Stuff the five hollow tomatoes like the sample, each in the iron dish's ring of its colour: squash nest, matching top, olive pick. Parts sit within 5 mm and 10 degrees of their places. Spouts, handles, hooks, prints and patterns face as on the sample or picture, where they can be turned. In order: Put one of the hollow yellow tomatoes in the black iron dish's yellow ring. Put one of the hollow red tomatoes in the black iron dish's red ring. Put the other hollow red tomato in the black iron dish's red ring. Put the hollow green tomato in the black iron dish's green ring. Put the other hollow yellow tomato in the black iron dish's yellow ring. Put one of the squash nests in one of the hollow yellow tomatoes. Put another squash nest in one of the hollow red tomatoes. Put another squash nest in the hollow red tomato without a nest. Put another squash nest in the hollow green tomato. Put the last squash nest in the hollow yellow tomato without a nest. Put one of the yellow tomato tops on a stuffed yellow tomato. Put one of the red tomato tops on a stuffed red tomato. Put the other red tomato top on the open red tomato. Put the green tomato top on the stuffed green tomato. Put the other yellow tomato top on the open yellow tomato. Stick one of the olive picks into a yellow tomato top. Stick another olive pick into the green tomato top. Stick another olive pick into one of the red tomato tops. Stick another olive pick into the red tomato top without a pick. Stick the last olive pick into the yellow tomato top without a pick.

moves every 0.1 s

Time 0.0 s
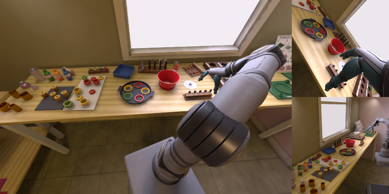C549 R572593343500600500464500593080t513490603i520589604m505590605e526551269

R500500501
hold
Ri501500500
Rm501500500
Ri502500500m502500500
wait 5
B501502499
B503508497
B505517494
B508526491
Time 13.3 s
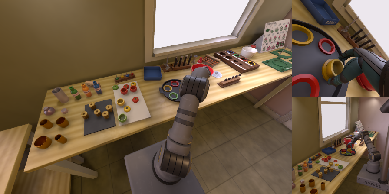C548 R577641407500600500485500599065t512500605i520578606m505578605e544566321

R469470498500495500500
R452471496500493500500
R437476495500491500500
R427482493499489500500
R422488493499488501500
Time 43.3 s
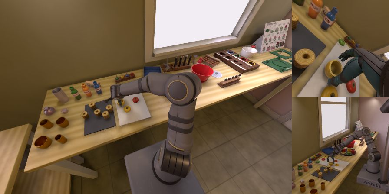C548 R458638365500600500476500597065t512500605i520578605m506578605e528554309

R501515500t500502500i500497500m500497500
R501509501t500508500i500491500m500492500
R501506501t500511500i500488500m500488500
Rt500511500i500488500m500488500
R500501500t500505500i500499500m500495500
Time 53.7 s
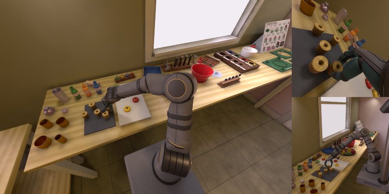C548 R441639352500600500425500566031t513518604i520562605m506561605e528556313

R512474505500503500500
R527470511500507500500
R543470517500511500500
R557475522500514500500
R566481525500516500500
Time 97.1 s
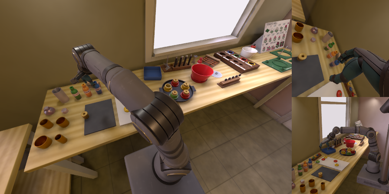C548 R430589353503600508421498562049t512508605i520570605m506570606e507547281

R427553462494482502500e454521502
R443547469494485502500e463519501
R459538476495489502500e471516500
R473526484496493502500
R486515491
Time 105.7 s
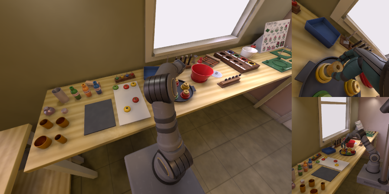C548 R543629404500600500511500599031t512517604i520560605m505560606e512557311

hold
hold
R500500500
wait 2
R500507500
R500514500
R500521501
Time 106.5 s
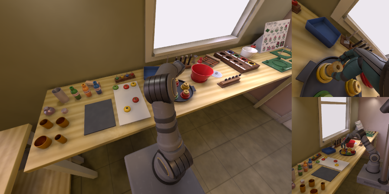C548 R543630404500600500511500599031t512517604i520560605m505560606e512557311

R500522501
R500519500t501512498i499494499
R501514500
R500509500
Rt501509498i500496499m500495498
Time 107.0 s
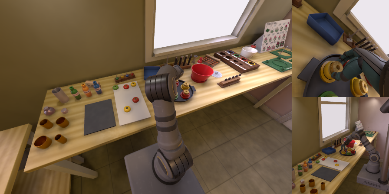C548 R543637404500600500511500599030t512517605i519560605m505560606e513558313

Rt500503500i500499500m500498500
Rt500499500i500501500m500501500
Rt500499500i500502500m500502500
Rt500499500i500502500m500502500
Rt500498500i500503500m500503500
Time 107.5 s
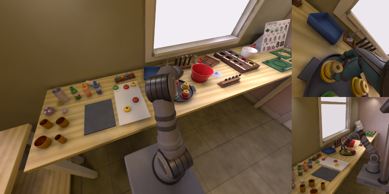C548 R543638404500600500511500599035t512515605i520562605m505562606e513559313

Rt500497500i500503500m500504500
Rm500504500
Rm500502500
hold
R501499500t500498500i500503500m500503500
R501496500t500496500i500505500m500506500
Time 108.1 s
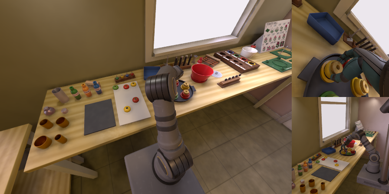C548 R543638404500600500511500599043t512511605i520566605m505567606e513559313

R499491500t501498500i500503500m500502500
R493486501500499500500t501494500i500506500m500506500
R485482503500497500500t501494500i500507500m500506500
R470482506500494500500t500495500
R454484508500491500500
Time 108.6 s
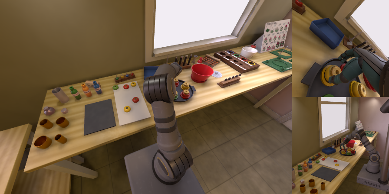C548 R538632405500600500507500600058t513504605i520575605m505575606e512558311

R441489510500489500500e480502494
R433494511500488500500
R430497511500488500500
R428500511500487500500
R428500511500487500500
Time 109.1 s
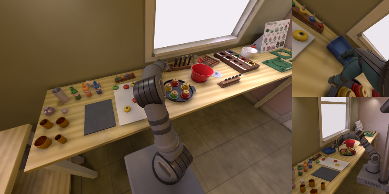C548 R512630409500600500491500600059t513504605i520575605m505575605e504559310

R428501511500487500500
R428502511500487500500
R429505511500487501500
R433508511501487501500
R440511510501489501500
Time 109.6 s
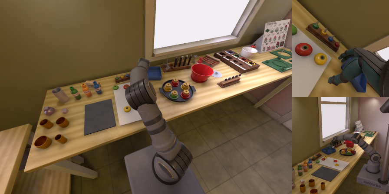C548 R485632413500600500474500597059t513504605i520575605m505575605e497565312

R454514507500491501500e486520509
R469515505500494500500
R482512503
hold
hold
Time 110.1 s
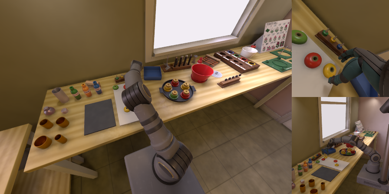C548 R475636414501600500468500595059t513504605i520575605m505575605e493571315

hold
hold
hold
R501507500
R502514500
R502521500
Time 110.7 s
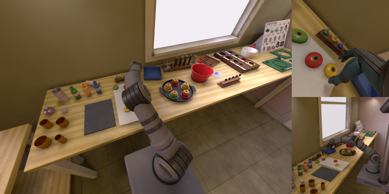C548 R475638415500600500468500595059t513504605i520575605m505575605e493571315

R502523500
R501520500
R501515500t500502500i500498500m500497500
R501509500t500507500i500492500m500492500
Rt500511500i500488500m500488500
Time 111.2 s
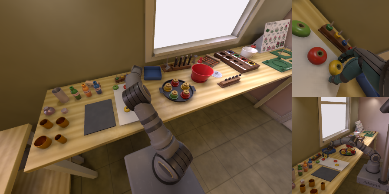C548 R475645415500600500468500595050t513508605i520570605m505570606e493573317

Rt500510500i500488500m500488500
Rt500510500i500495500m500495500
Rt500500499i500500499m500499500
Rt501504499i500498499m500498499
R500497500t501507499i499496500m500496499
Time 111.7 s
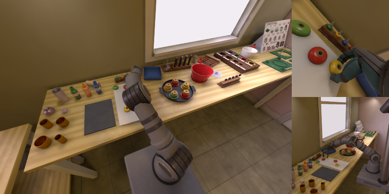C548 R475645415500600500468500595041t513511604i520565605m505565605e493573317

R501492500
R504482500t500509499i500495500m500495499
R509474499500502501500
R523467498500504501500i500495499
R538464497500507500500
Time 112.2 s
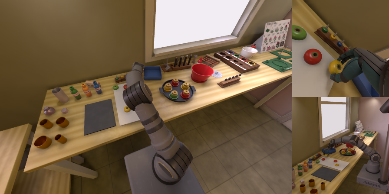C548 R479638414500600500470500595039t512512604i520564605m505564605e494570315

R554467496500510500500
R564472495500513500500
R570480494500514500500e516483492
R573486494500514500500e516486494
R575491494500514500500
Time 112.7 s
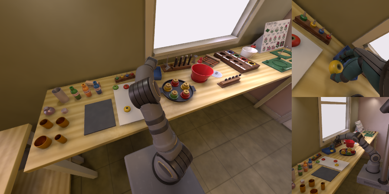C548 R503628413500600500486500599038t512512604i520564605m505564605e500563312

R576493494500515500500
R576496493499515500500
R576497493499515500500
R575499493499515499500
R575499494500515499500
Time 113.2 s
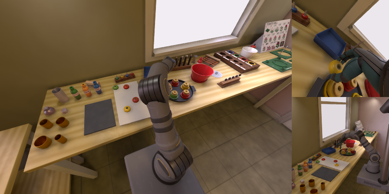C548 R532627410500600500506500600038t512512604i520564605m505564605e508560312

R576500493500515499500e518502511
R576500493500515500500e519504513
R576501493500514500500e520507515
R574501494500514500500
R571503494500514499500
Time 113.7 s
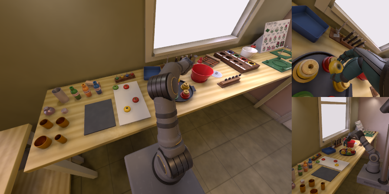C548 R561628408500600500525500597038t512512604i520564605m505563605e515561317

R565505494500513500500
R552508496500510500500t502509499
R537510497500507500500
R522508498
hold
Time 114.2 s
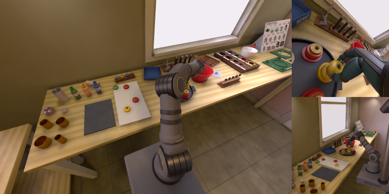C548 R577630407500600500535501594038t514513604i520564605m505563605e522565322

R504502500
hold
hold
hold
R500505500
R499509500t500508499
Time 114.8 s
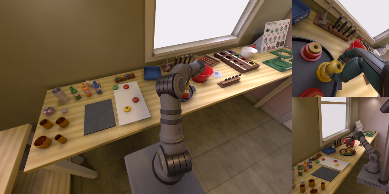C548 R578631407500600500536500593038t514513604i520564605m505563605e523565323

R499512501
R499510501
hold
R500503500t500506499i499497499m500497499
R500501500t500502500i500499500m500499500
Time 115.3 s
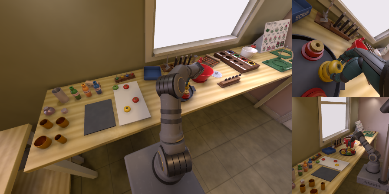C548 R578634407500600500536500593039t513512604i520564605m505563605e523566324

Rt500499500i500501500m500501500
Rt500499500i500501500m500502500
Rt500499500i500502500m500502500
Rt500498500i500503500m500502500
Rt500497500i500504500m500503500
